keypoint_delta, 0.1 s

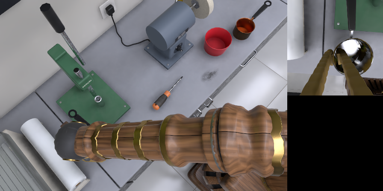R -202 871 86, -1 100 1, 55 0 84, 7. Camera 968, -5 94 34, 100 5 0

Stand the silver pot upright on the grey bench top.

R521504476508500503496500494
